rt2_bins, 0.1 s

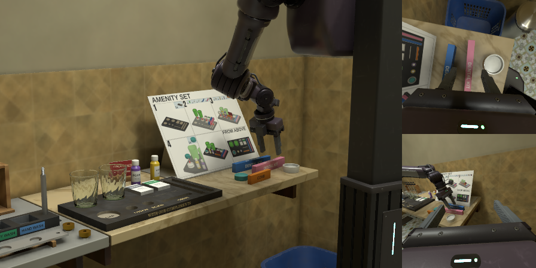R 358 -407 1039, 70 71 -7, 71 -70 -3, 110. L 480 -79 871, 13 -29 -95, -92 -39 0, 55. Base. Camera -1122 1030 1290, 87 -45 -18, -46 -89 0

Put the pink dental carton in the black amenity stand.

0 128 128 128 128 128 128 0 127 128 122 128 128 128 185 128 128 128
